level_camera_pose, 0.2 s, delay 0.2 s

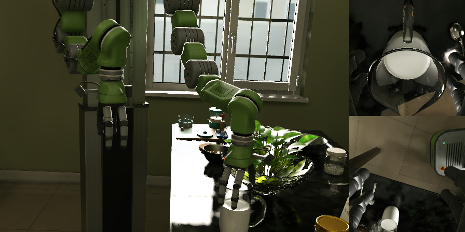R -153 302 951, 0 100 -1, -35 0 94, 101, tips 18 -58 147, 18 59 147, -18 59 147, -18 -59 147. L 195 465 979, 0 100 1, -51 1 -86, 113, tips 18 64 147, 18 -65 147, -18 -65 147, -18 65 147. Base. Camera 1354, 1 24 97, 100 -4 0
R462575488500600499465500594101t500500500i500500500m500500500r500500500 L549616495500600501449501414113t500500500i500500500m500500500r500500500 B500500500

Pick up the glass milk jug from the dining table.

R462575488500600499465500594102 L549621495500600500449500414113
